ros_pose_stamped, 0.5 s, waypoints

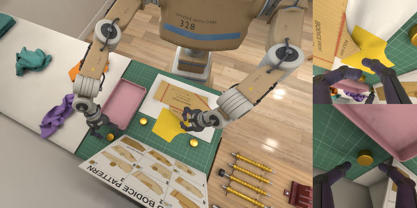R 653 -323 822, 37 19 -91, -45 89 0, 55, tips 0 -36 146, 0 35 146. L 513 6 829, -1 -47 -88, 94 30 -17, 0, tips 0 2 146, 0 -13 109. Base. Camera 682 -25 1522, -31 -15 -94, -25 97 -7
right_pose: {position: {x: 0.6530, y: -0.3227, z: 0.8216}, orientation: {x: -0.228, y: 0.950, z: 0.052, w: 0.207}}
right_gripper: {position: 0.0547}
right_thumb: {thumb_x: 0.0000, thumb_y: -0.0360, thumb_z: 0.1459}
right_index: {index_x: 0.0000, index_y: 0.0354, index_z: 0.1463}
left_pose: {position: {x: 0.5127, y: 0.0062, z: 0.8285}, orientation: {x: 0.556, y: 0.795, z: -0.200, w: 0.135}}
left_gripper: {position: 0.0000}
left_thumb: {thumb_x: 0.0000, thumb_y: 0.0016, thumb_z: 0.1456}
left_index: {index_x: 0.0000, index_y: -0.0126, index_z: 0.1089}
base: {forward: 0.0000, left: 0.0000, turn_left: 0.000}

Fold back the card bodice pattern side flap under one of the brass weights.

right_pose: {position: {x: 0.6567, y: -0.3200, z: 0.7986}, orientation: {x: -0.227, y: 0.950, z: 0.049, w: 0.210}}
right_gripper: {position: 0.0380}
right_thumb: {thumb_x: 0.0000, thumb_y: -0.0267, thumb_z: 0.1460}
right_index: {index_x: 0.0000, index_y: 0.0265, index_z: 0.1464}
left_pose: {position: {x: 0.5135, y: 0.0063, z: 0.8281}, orientation: {x: 0.561, y: 0.792, z: -0.198, w: 0.135}}
left_index: {index_x: 0.0000, index_y: -0.0111, index_z: 0.1078}
base: {forward: 0.0006, left: -0.0007, turn_left: 0.000}
